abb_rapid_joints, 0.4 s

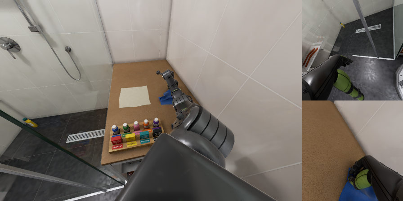R joints 24 48 24 49 -3 -72 56, 348 -778 833, 0 -1 -100, -12 -99 1, 4, tips 15 39 122, 21 57 124, 4 60 124, -12 56 122, -28 58 110. L joints -30 42 -3 120 22 -58 26, 280 320 724, -17 1 -99, -99 0 17, 96, tips 15 12 123, 21 -106 124, 4 -106 125, -13 -107 122, -28 -104 102. Torso joints 445. Base. Head -55 45. Camera 66 -67 1416, 41 -58 -71, -82 -57 0
T_ROB_R: MoveAbsJ [23.7,47.9,23.8,49.0,-3.1,-72.3,56.5], vmax, fine, tool0;
T_ROB_R: g_MoveTo 4.0;
T_ROB_R: Set_thumb [15.4,39.2,121.9];
T_ROB_R: Set_index [20.6,56.5,124.0];
T_ROB_R: Set_middle [4.1,60.0,123.8];
T_ROB_R: Set_ring [-12.5,55.8,121.5];
T_ROB_R: Set_little [-27.8,57.9,109.6];
T_ROB_L: MoveAbsJ [-30.0,42.1,-2.6,120.4,22.4,-57.8,25.8], vmax, fine, tool0;
T_ROB_L: g_MoveTo 96.0;
T_ROB_L: Set_thumb [15.0,12.0,123.1];
T_ROB_L: Set_index [21.1,-105.7,124.2];
T_ROB_L: Set_middle [4.0,-106.2,125.3];
T_ROB_L: Set_ring [-12.6,-106.9,121.5];
T_ROB_L: Set_little [-28.2,-104.4,102.2];
Set_torso [444.6];
Set_base [0.0,0.0,0.0];
Set_head [-54.9,45.0];

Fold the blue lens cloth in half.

T_ROB_R: MoveAbsJ [23.7,47.7,23.7,48.8,-3.1,-72.2,56.5], vmax, fine, tool0;
T_ROB_R: g_MoveTo 10.8;
T_ROB_R: Set_thumb [15.5,32.6,124.0];
T_ROB_R: Set_index [20.6,56.4,125.0];
T_ROB_R: Set_middle [4.1,60.6,124.2];
T_ROB_R: Set_ring [-12.5,54.4,121.5];
T_ROB_R: Set_little [-27.5,57.1,109.6];
T_ROB_L: MoveAbsJ [-29.9,42.1,-2.7,120.4,22.4,-57.9,25.8], vmax, fine, tool0;
Set_base [0.0,0.1,0.0];
